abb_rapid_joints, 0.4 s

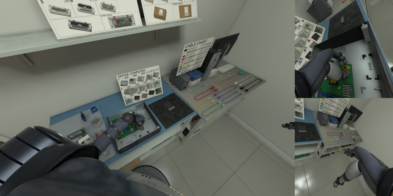R joints 82 102 -73 129 -101 64 -149, 409 -410 434, 0 0 -100, 100 0 0, 96, tips 15 -12 123, 21 106 124, 4 106 125, -13 107 122, -28 104 102. L joints -7 20 -14 102 18 -60 0, 423 209 44, -12 2 -99, -95 29 12, 23, tips 15 -28 124, 24 -66 125, 7 -66 125, -10 -41 66, -21 -39 59. Torso joints 879. Base. Camera 122 28 787, 60 24 -76, 37 -93 0
T_ROB_R: MoveAbsJ [81.9,101.6,-72.6,129.0,-101.2,63.9,-148.6], vmax, fine, tool0;
T_ROB_R: g_MoveTo 96.0;
T_ROB_R: Set_thumb [15.0,-12.0,123.1];
T_ROB_R: Set_index [21.1,105.6,124.2];
T_ROB_R: Set_middle [4.0,106.3,125.3];
T_ROB_R: Set_ring [-12.5,106.7,121.6];
T_ROB_R: Set_little [-28.2,104.4,102.2];
T_ROB_L: MoveAbsJ [-6.7,20.1,-13.9,101.9,18.4,-60.1,0.2], vmax, fine, tool0;
T_ROB_L: g_MoveTo 23.3;
T_ROB_L: Set_thumb [15.0,-27.8,124.2];
T_ROB_L: Set_index [23.7,-65.9,125.2];
T_ROB_L: Set_middle [6.7,-66.2,125.1];
T_ROB_L: Set_ring [-9.6,-40.5,65.6];
T_ROB_L: Set_little [-21.2,-38.8,59.1];
Set_torso [879.4];
Set_base [0.0,0.0,0.0];

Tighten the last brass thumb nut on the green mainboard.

T_ROB_R: MoveAbsJ [81.9,101.8,-72.7,129.0,-101.1,63.7,-148.8], vmax, fine, tool0;
T_ROB_L: MoveAbsJ [-7.3,18.8,-13.4,102.7,14.9,-60.7,2.8], vmax, fine, tool0;
T_ROB_L: g_MoveTo 23.1;
T_ROB_L: Set_thumb [15.2,-28.3,124.3];
T_ROB_L: Set_index [23.7,-66.0,125.2];
T_ROB_L: Set_ring [-9.6,-39.9,64.8];
T_ROB_L: Set_little [-21.2,-38.8,58.9];
Set_base [-0.1,0.1,0.0];
